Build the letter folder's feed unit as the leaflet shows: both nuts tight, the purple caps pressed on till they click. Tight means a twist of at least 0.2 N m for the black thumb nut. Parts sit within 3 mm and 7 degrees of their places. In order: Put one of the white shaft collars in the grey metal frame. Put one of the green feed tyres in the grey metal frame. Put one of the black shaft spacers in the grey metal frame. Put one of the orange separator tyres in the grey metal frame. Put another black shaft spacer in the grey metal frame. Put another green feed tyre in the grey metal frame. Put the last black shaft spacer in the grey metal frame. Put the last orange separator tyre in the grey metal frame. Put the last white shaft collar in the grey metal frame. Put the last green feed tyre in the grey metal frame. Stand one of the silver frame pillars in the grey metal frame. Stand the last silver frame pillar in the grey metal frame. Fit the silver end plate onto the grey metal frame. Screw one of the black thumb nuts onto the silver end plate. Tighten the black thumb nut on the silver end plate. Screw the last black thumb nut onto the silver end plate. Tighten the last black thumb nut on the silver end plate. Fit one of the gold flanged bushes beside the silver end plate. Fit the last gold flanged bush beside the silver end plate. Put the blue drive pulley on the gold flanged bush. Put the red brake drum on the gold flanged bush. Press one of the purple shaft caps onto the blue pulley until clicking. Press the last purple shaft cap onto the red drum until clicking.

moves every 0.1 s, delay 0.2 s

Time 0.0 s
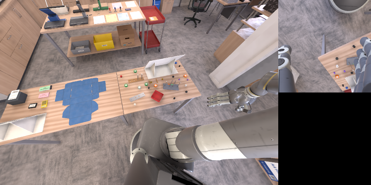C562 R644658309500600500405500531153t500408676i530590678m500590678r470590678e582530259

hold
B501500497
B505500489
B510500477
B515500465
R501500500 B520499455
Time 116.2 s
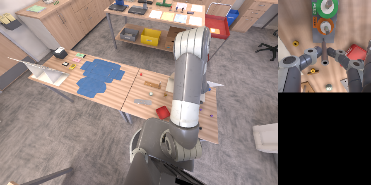C562 R595710331497600496437495422008t500483675i530607671m500513677r470595676e543558326

R501509499t500502499i500501500m500496499
R500504500t500499500i500501500m500501500
R500501500t500498500m500502500
Rt500497500m500503499
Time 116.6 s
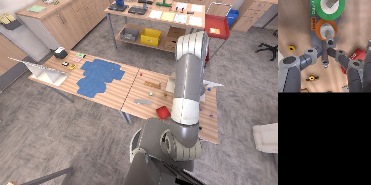C562 R595715331497600497438496422010t500482676i530606671m500515678r470595676e545561329

Rt500496500m500503500
Rm500503500
Ri500508494m500503500r500514493
R500498500t500498500i500507495m500503500r500520489
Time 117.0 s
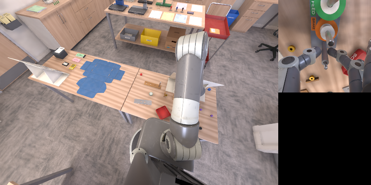C562 R595715331498600497437496422017t500478676i530606672m500518678r470595676e545561329

R500490500i500513490r500520488
R500479500r500516489
R499463500r500511492
R498452502500499500500t500497500m500504500r500507494
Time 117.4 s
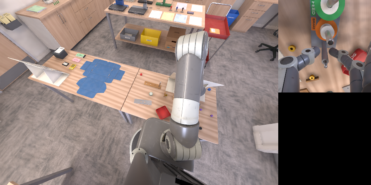C562 R595710331498600497437496422021t500477676i530613667m500521678r470617663e543558326

R489455515499491500500i500504497
R480466530499482498500t500497500i500505496r500502498
R472483542499475497500i500505496
R467497548499471497500i500505496
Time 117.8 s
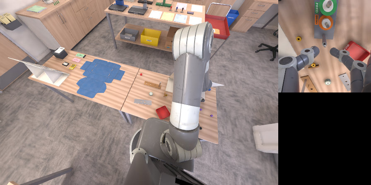C562 R590691338499600497449497414027t500474676i530617664m500524678r470623659e532547315

R466503550499470497500i500505496r500503497
R466503550500470496500i500505495
R465503550501470497500
R465503549502470497500
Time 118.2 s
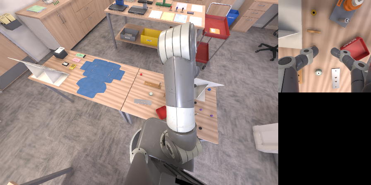C562 R576691359506600497491497400029t500473676i530622659m500525678r470622659e521550316

R466503549502470497500
R467504548502471497500
R470511543503475498500
R476517535503479499500
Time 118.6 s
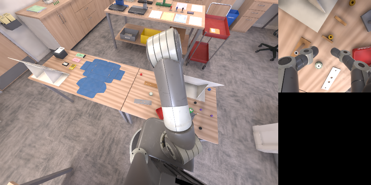C562 R561692381511599502537498407029t500473676i530624657m500525678r470622659e514556319

R484517524502485500500
R490512515502491500500
R496505507502496500500
R499501501501499500500
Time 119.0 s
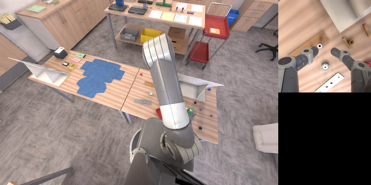C562 R553699392511599506557499418029t500473676i530624657m500525678r470622659e513562324

hold
hold
R501514500
R501527500
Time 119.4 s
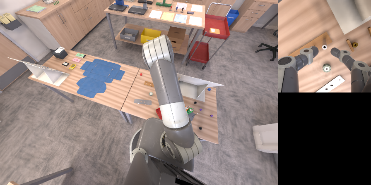C562 R552699393511599508559500419029t500473676i530624657m500525678r470622659e514562324

R501530500
R500524500
R500519499
R500514500t500504500m500497500r500502498
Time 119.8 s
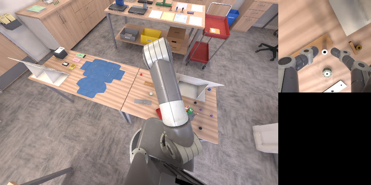C562 R553711393511599507559499419029t500473676i530624657m500525678r470622659e514569329

R500510500t500507500m500493500
R500505500t500506498i500498502m500490497r500501499
Rt500502500i500501500m500498500r500503497
R500501500t500504501m500497501
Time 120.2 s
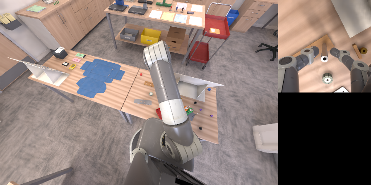C562 R553716393511599508559500419020t500477676i530624657m500521678r470621660e515572331

Rt500503501
Rt500504501m500496501
Rt500509497i500497503m500486495r500502498
R500498499t500516493i500493506m500476489r500498501
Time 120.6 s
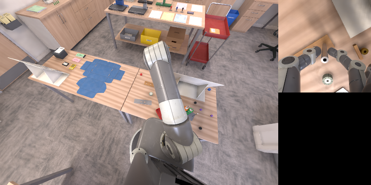C562 R553716393511599508559500419013t500481676i530625656m500517678r470621661e515572331

R500493500t500514494i500493506m500479490r500494505
R500486500t500512496i500492506m500483493r500493505
R500476500t500510496i500492506m500485494r500495504e502483490
R501466499t500509497i500492506m500486495r500496503e501478486
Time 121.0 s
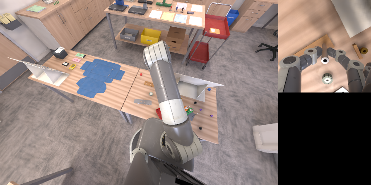C562 R553714393511599508559500419008t500483675i530619662m500514677r470614666e515570330

R505456495500502500500t500508497i500492505m500488495r500495504
R509453489500505500500t500507498i500492505m500489496r500497502
R522466474499512500500t500505498i500492505m500491497
R534481459499518500500i500492505m500492497
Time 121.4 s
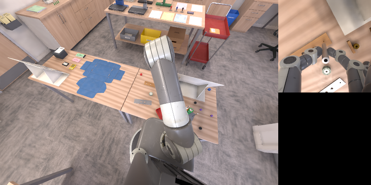C562 R555695391511599508556501417008t500483676i530607670m500515678r470608670e515558321

R540490453499521500500t500504498i500495503m500493497
R540491452499521500500t500504499i500499500m500494498r500501499
R540492452499521500500t500503499i500503498m500495498r500503498
R540492452499521500500t500504499i500503498m500494498r500502498
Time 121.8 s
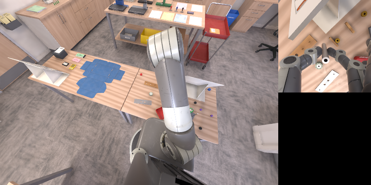C562 R569689374513599505533500406009t500483676i530601674m500515678r470608670e519550315

R541492452499521500500r500501499
R540492452499521499500
R540492452499521499500i500502499m500495498r500498501
R539492453499521500500t500503499i500503498
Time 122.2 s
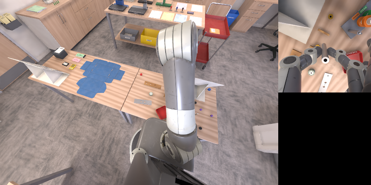C562 R588685350513599500497500400009t500483676i530603672m500515678r470609669e525544310

R540492453499521500500i500504497m500496498r500499500
R540492452499521500500i500505497r500502499e521495497
R540493452499521500500r500503498e524497499
R539496453499521500500t500504499i500502499m500493498r500501499
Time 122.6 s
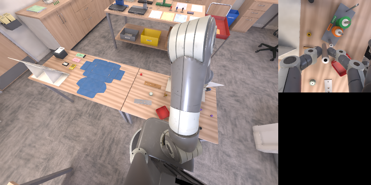C562 R606681329512599495465500406010t500483676i530607670m500515678r470608669e534541308

R536503457499519499500t500505498i500496502m500491497r500496502
R531510463499516499500t500506498i500493504r500493504
R519515478500510500500t500505498i500492505m500492497r500492505
R507516492i500494504m500493497r500493504
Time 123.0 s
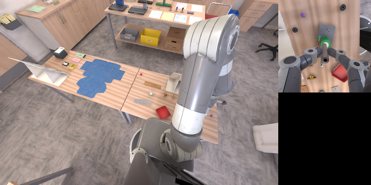C562 R622682310510599492440499420009t500483676i530606670m500515678r470606670e546543311

R500510499t500504499i500497501m500494498r500498501
R498503500499500499500i500501499r500501499
Ri500504498r500504498
Rt500503498i500505498m500495498r500504498
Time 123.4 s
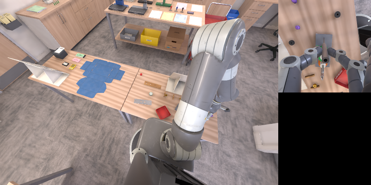C562 R624687308510599491437499422009t500483676i530600674m500515678r470600674e550545314

R501500501t500502499i500505497m500496499r500505497
R501502501499500501500i500506496m500497499r500506496
R501504501498500502500t500504499m500495498r500506496
R502505501i500501499m500493498r500502499
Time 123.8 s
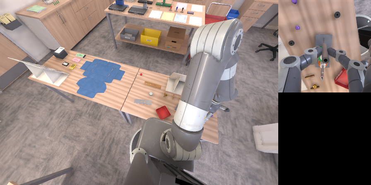C562 R624687308509599490437498422010t500483676i530607670m500515678r470607670e550546315

R501504501i500498501r500498501
R500504500i500497502m500494498r500496502
R499504500t500503499m500495498r500498501
R500504500i500501499m500496499r500502499
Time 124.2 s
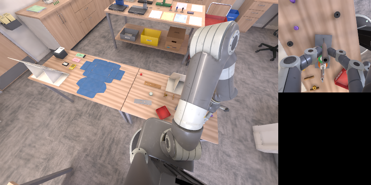C562 R624689308508599489437497422009t500483676i530608669m500515678r470607670e551548317

R500504500t500502499i500504497m500497499r500505497
R500504500i500507496m500498499r500506496
R500504500i500507495r500507496
Rt500501500i500506496r500507496
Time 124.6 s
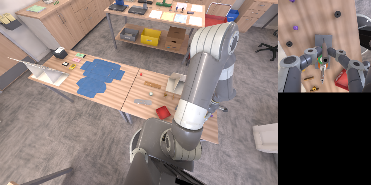C562 R624691308508599489437497422010t500483676i530611667m500516678r470610667e552549317

Rt500503499i500503498m500494498r500503498
Rt500504498i500497502m500492497r500499501
R500501500t500505498i500493505r500497502
R500502500i500493505r500495503
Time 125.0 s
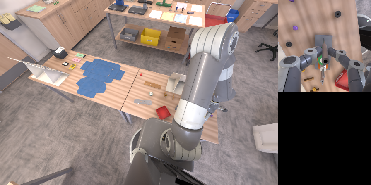C562 R624692308508599489437497422009t500483676i530616664m500515678r470616664e553549318

R500508500i500492505m500492497
R499516500t500506498i500492505m500490497r500493505
R500526500t500507498i500493504m500489496r500492505
R500533499i500493504r500492505
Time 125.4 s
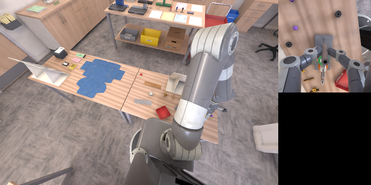C562 R624694308508599489437497422009t500483675i530607670m500515678r470611667e555551319

R500535500r500494503
R500531500t500506498i500495502m500491497r500494503
R500523500t500504498i500497501m500492497
R500516500t500503499i500499500m500495498r500498501
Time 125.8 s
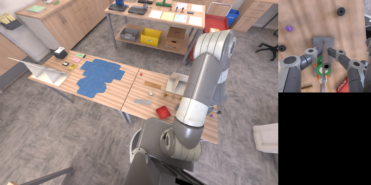C562 R624710308508599489437496422008t500483676i530599675m500515678r470601673e563559325

R500509500t500501499i500502499m500498499r500501499
R500504500t500499500m500501500r500503499
R500501500t500498500m500502500
Rt500497500m500503500
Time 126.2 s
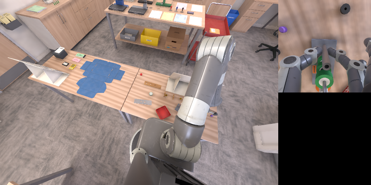C562 R624715308508599489437497422011t500483676i530598675m500516678r470601674e567562326

Rt500496500m500504500
Rt500495500i500512493m500504500r500510493
Ri500516490r500516489
R500499500i500516490r500517488
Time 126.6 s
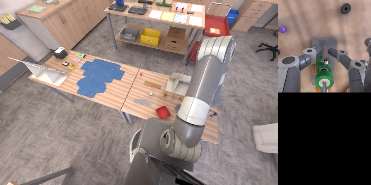C562 R624715308508599489437497422017t500479676i530599674m500520678r470603673e567562326

R500493500i500513491r500512491
R500485500i500510492r500507494
R500477500i500507494e487486493
R500473500e485484491
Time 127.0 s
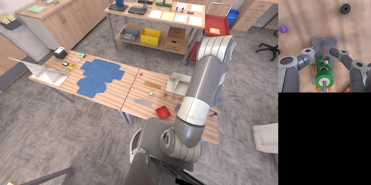C562 R624713308508599489437497422022t500476676i530619662m500521678r470621660e565560325

R500478500
R500486499i500501499r500501499
R500493500
hold
